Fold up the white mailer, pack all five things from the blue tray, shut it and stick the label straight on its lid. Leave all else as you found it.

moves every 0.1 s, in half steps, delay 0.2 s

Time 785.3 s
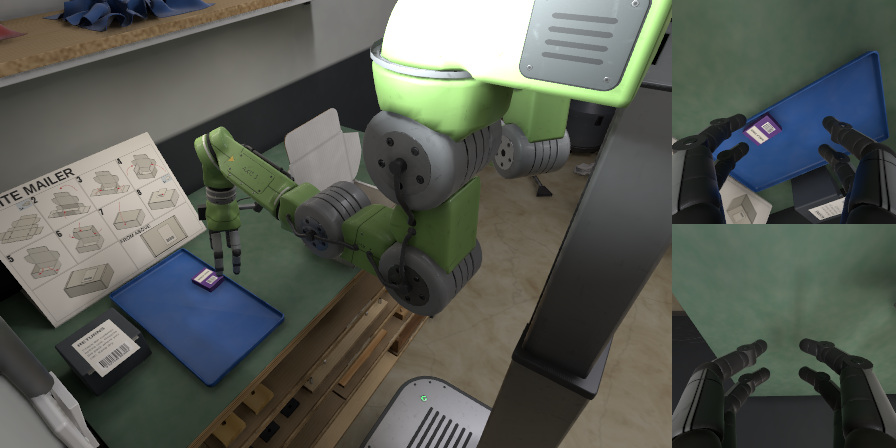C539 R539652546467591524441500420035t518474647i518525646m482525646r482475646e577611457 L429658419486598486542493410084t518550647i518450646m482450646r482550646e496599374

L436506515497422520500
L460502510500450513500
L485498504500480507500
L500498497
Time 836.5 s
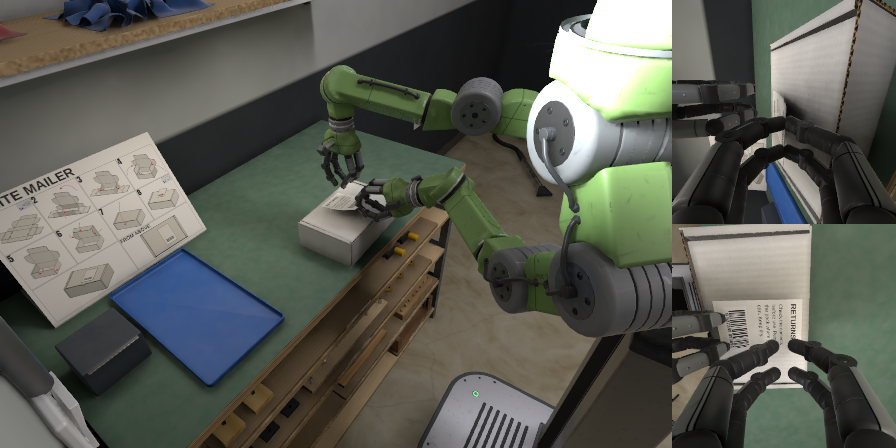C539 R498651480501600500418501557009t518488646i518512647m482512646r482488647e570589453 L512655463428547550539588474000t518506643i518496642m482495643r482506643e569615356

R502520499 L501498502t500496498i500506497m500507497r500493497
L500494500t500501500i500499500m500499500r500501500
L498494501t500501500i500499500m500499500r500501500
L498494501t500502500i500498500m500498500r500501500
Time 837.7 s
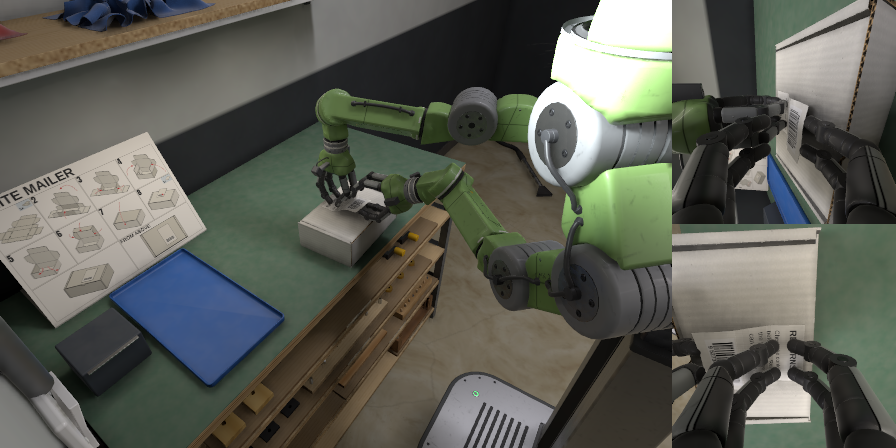C539 R495659476499600500418499557008t518488646i518511646m482511646r482488647e568593451 L511652464428547550539588474042t518533646i518475646m482474646r482531646e569614357

Lt500480498i500523494m500522494r500475496
Lt500470493i500534486m500534486r500461488
Lt500476493i500528487m500528487r500467488
Lt500488498i500514496m500514496r500483495
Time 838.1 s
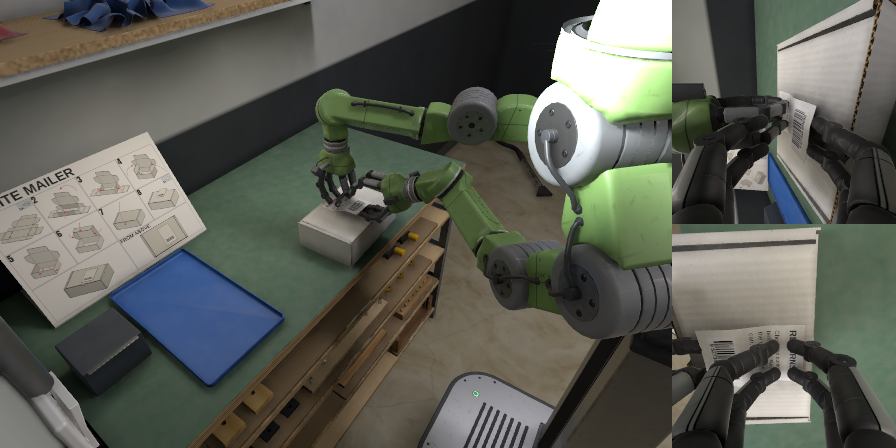C539 R495659476499600500418499557007t518488646i518511646m482511646r482488647e568593451 L511652464428547550539588474038t518533646i518479645m482479645r482531645e569614357

Ri500503501 L506498498t500500503i500498505m500500504r500497502
Rm500503501 L513500494t500506504i500491507m500493506r500505504
Ri500504502m500504502 L513504491t500508503i500489506m500491505r500508503
L515502490i500490505m500490505r500507502
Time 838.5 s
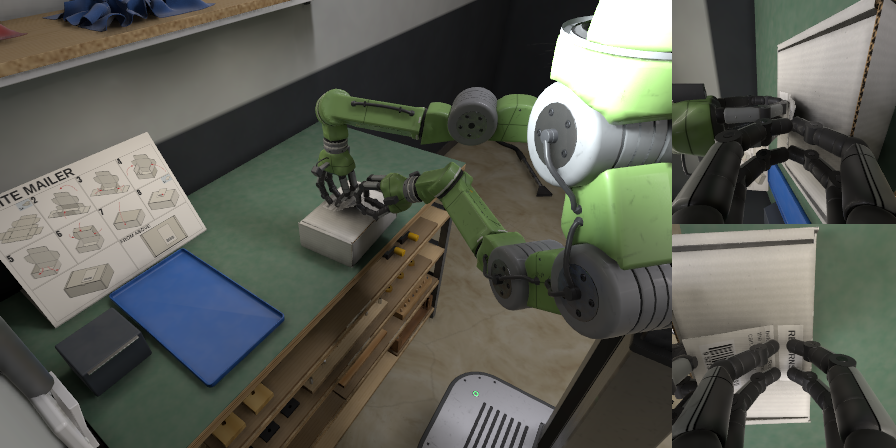C539 R495659476499600500418499557007t518488646i518511646m482511646r482488646e568593451 L511652464428547551539588474000t518514642i518501638m482499639r482511642e569614357

L517500490i500493503r500505501
L521498488t500497500i500499502m500499502r500499500
Ri500505502m500505502 L521498488t500497500i500500501m500500501
Ri500506502m500506502 L519496489t500498500i500500501m500500501
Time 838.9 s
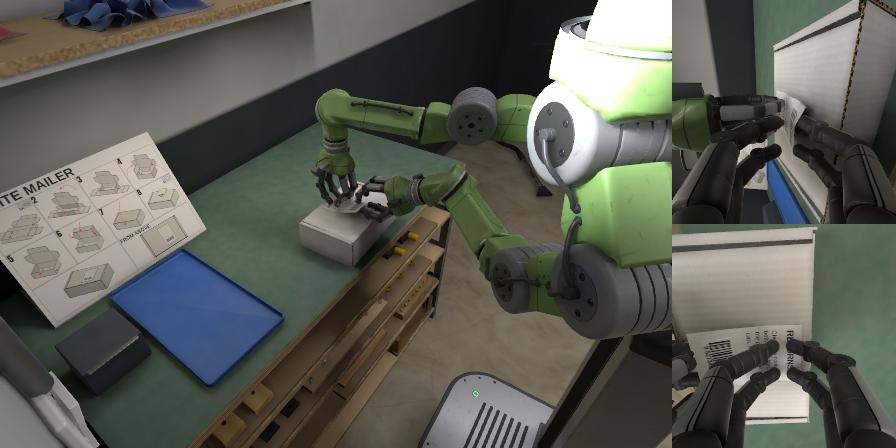C539 R495659476499600500418499557007t518488646i518510646m482510646r482488647e568593451 L513653463427547550539588474017t518523646i518489644m482489645r482519646e569614355

L519496489
Ri500506502m500506502 L518498487t500503500i500488501m500488501r500503499
Ri500506502m500506502 L513500491500498500500r500505501
L505500497
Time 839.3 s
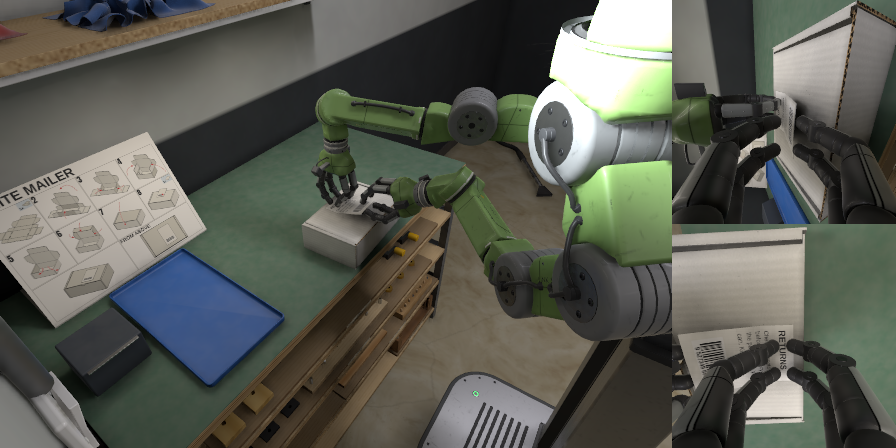C539 R495659476499600500418499557007t518488646i518511646m482511646r482488646e568593451 L517652460428547551539588474015t518520646i518489646m482489646r482518646e570614353

Ri500506502m500506502
Lr500501500
Rr500499501
Rm500507503
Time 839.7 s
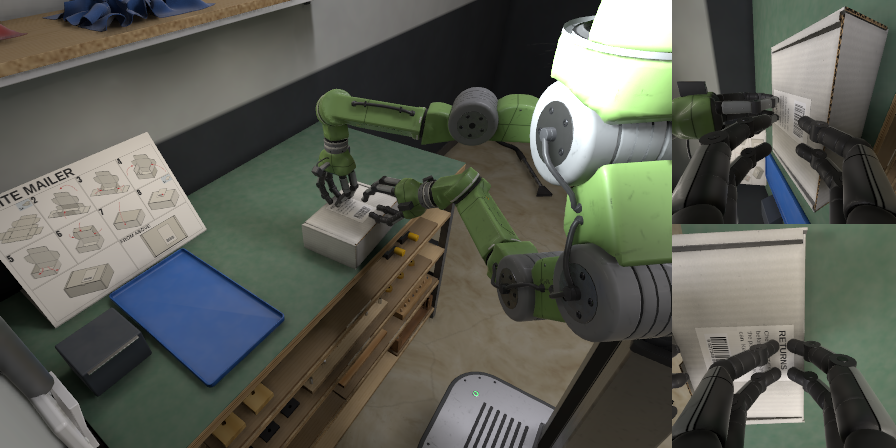C539 R495659476499600500418499557007t518488646i518511646m482511646r482489646e568593451 L518652459427547550539588474029t518523646i518478647m482478647r482523647e570614352

Ri500507503r500498501
L503498500
L506498501
hold
Rm500507503
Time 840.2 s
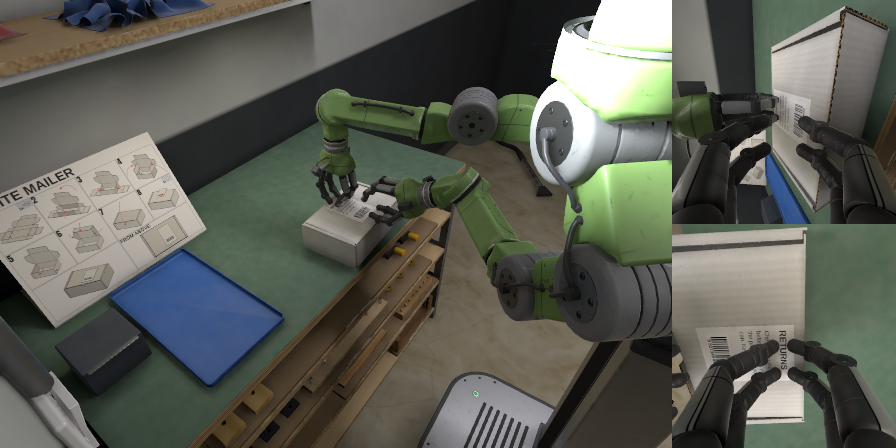C539 R495659476499600500418499557008t518488646i518512646m482511646r482489647e568593451 L518652459427547550539588474030t518523646i518477647m482477647r482523647e570614352

L500500500
R504506502m500508503r500497501 L497500492499500498500t500503500i500497500m500497500r500503500
R504488502 L483498458491500487500t500505500i500495500m500495500r500505500
R510470498r500498500 L467494423483500475500
R541474471i500502500m500502500r500500499 L458488405479500471500e516476447
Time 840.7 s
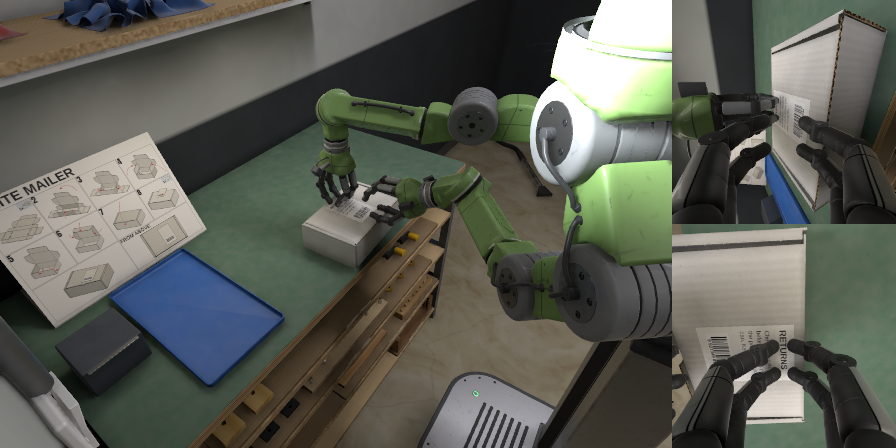C539 R495659476499600500418499557008t518488646i518512647m482511647r482488647e568593451 L518652459427547550539588474031t518524646i518477647m482477647r482524647e570614351

R574492448i500496498m500495498r500501499 L451480407479500471500e519494467
R565512457i500495498m500494498r500501500 L439470423479500471500e512504504
R529518482r500501500 L426462440479500471500e496504540
R504522499 L412456452478500469500e473494566
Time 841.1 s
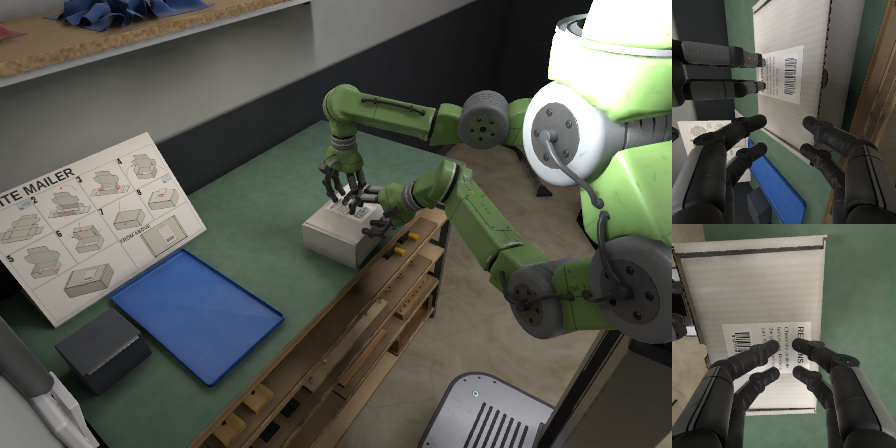C539 R502656471499600500418499557013t518488646i518516648m482517648r482487647e577595447 L510651442438566543555575463039t518528646i518473647m482472647r482528647e573610341

R496522505 L404458455477498467500e451488576
L404456455478498469500e431484578
R502502499 L413456453480500472500e420478571
R505486497 L448468468486500483500e441482544
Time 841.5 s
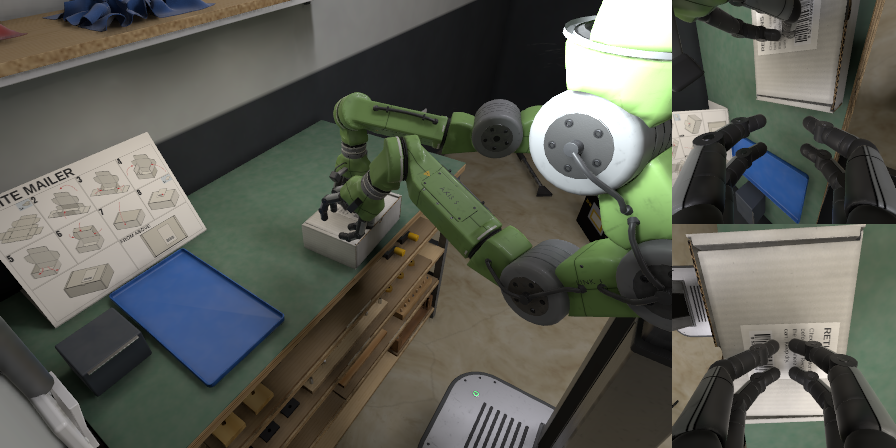C539 R505660469499600500418499557008t518488646i518512647m482512647r482488647e579598446 L494644430455583532569555453040t518528646i518472647m482472647r482528647e569609352

R510470493 L481484487493500493500
R535474477m500501500
R563494461
R551512469
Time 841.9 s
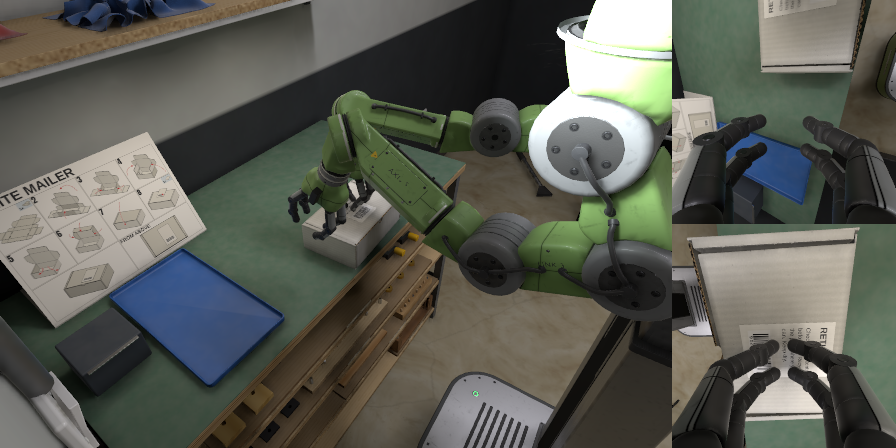C539 R505657468499600500418500557008t518488646i518512647m482512647r482488646e580597446 L482638424467591524575541448040t518528646i518472647m482472647r482528647e558606361

R522518487
R503522498
R497522500
hold
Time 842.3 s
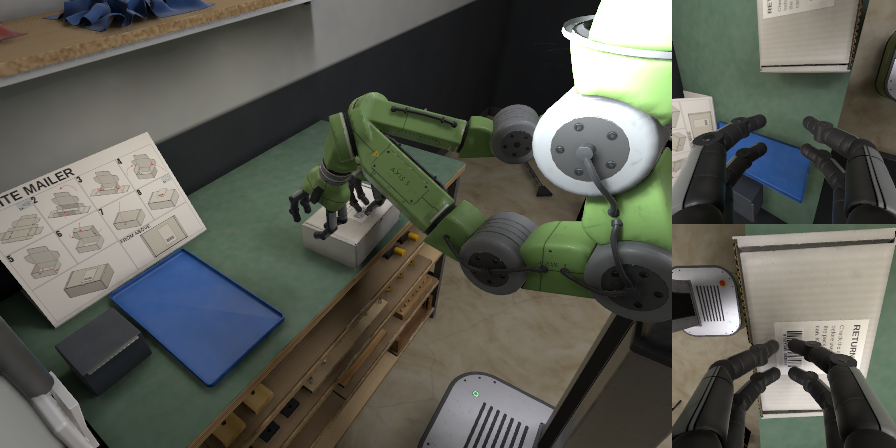C539 R514658463499600500418499557008t518488646i518512647m482512647r482488646e588600442 L482638424466591523575541448040t518528646i518472647m482472647r482528647e558606361

R503500498t500497500i500505500m500505500r500497500
R506476498t500494500i500509501m500509501r500493500
R508450504501500502500t500497500i500507501m500507501r500496500
R529442531506500508500t500494500i500508500m500508500r500493500
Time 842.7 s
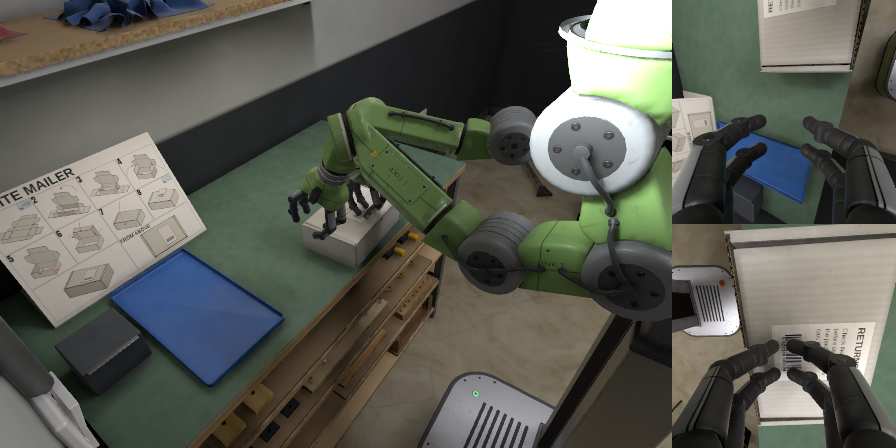C539 R513660463500600500418500557008t518487646i518511646m482511646r482488646e588600442 L482638424467591523575541448040t518528646i518472647m482472647r482528647e558606361

R556450558510500515500t500490500i500510500m500510500r500490500
R570454575513502518500t500489500i500509500m500509500r500489500e573524500 Le498498501
R573454579514502520500 L504498499
R573456579515502518500i500503500m500503500
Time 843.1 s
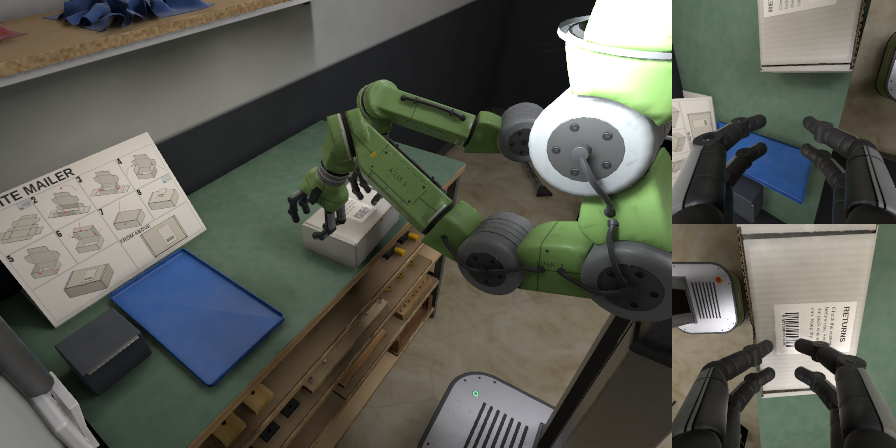C539 R518650469494600504418493557026t518479646i518522647m482522646r482479646e595599442 L482638424467591523575541448040t518528646i518472647m482472647r482528647e558606361

R571456577515502518500r500499500
R570456578515502518500
R565460572514502517500
R542474546510500510500
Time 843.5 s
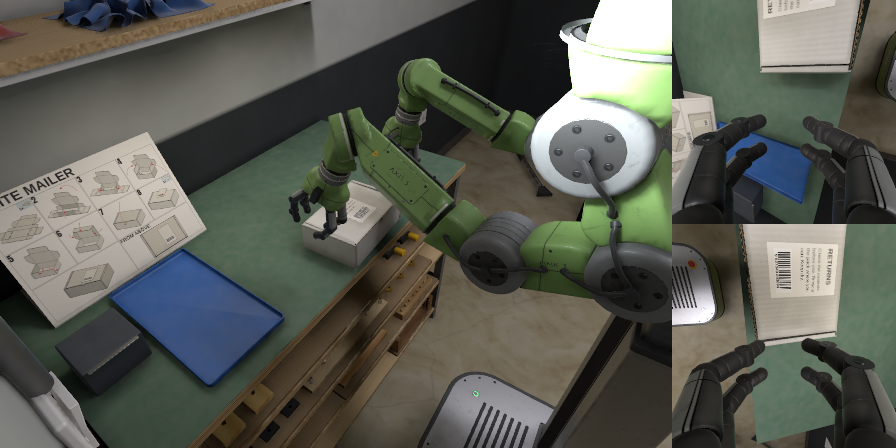C539 R533641485480597513421476556040t518472646i518528647m482528647r482472646e610603441 L482638424467591523575541448040t518528646i518472647m482472647r482528647e558606361

R519490516
R503498500
hold
hold
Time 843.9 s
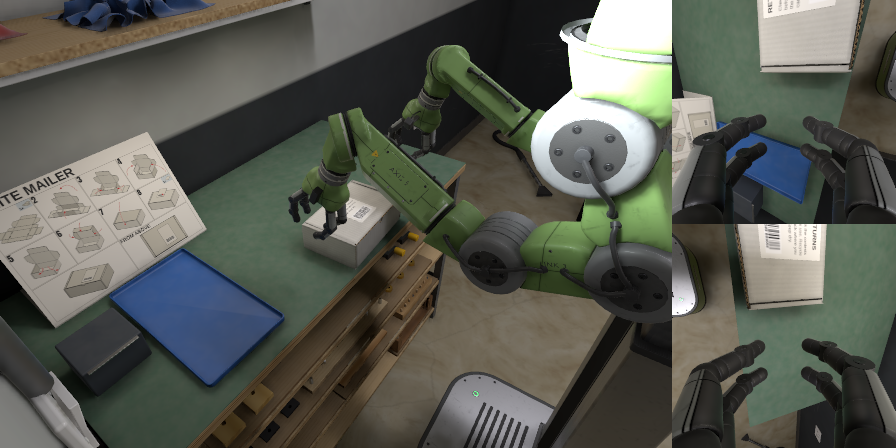C539 R541635496471594520423465554040t518472646i518528647m482528647r482472646e616605439 L482638424467591523575541448040t518528646i518472647m482472647r482528647e558606361

hold
R503498498 L503498498
hold
R503498498 L503498498
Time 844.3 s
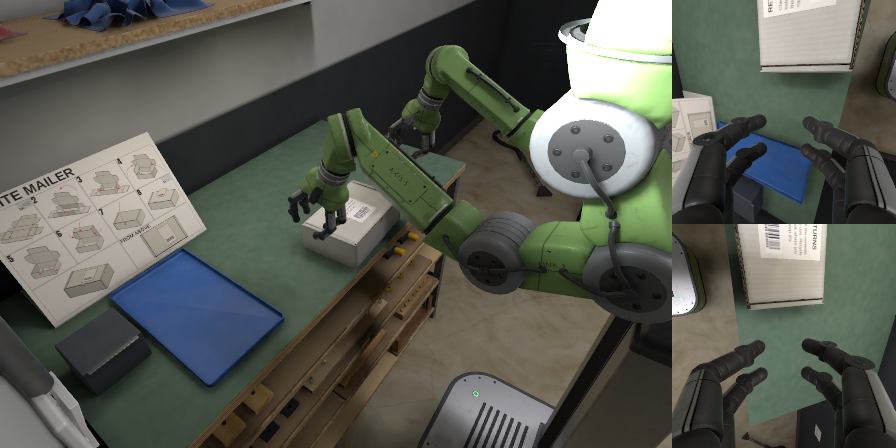C539 R541635495472594520423466554040t518472646i518528647m482528647r482472646e616604439 L482638424467591523575541448040t518528646i518472647m482472647r482528647e558606361

hold
hold
hold
hold
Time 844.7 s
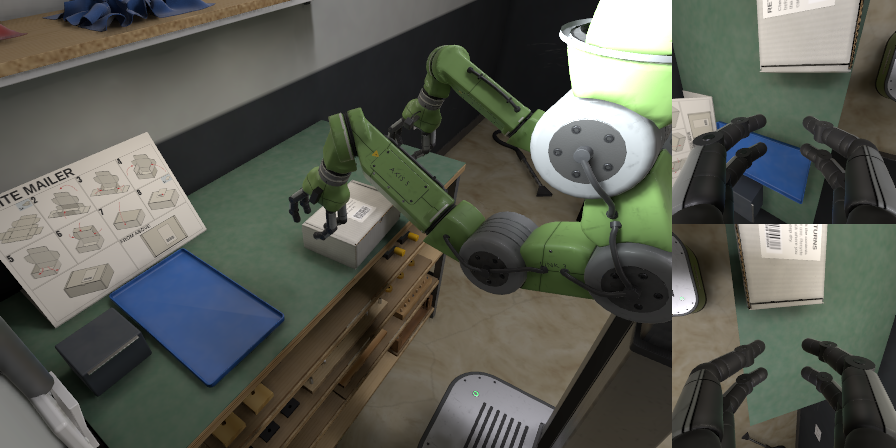C539 R541635495472594520423466554040t518472646i518528647m482528647r482472646e616604439 L482638424467591523575541448040t518528646i518472647m482472647r482528647e558606361

hold
hold
hold
hold
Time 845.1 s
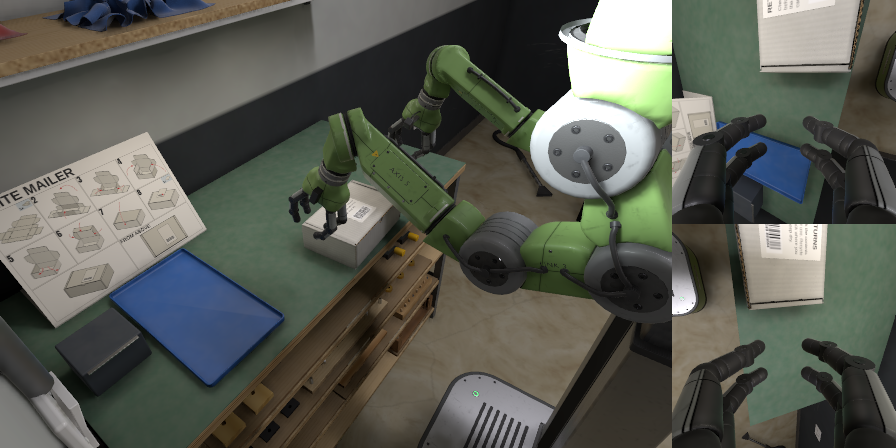C539 R541635495472594520423466554040t518472646i518528647m482528647r482472646e616604439 L482638424467591523575541448040t518528646i518472647m482472647r482528647e558606361

done
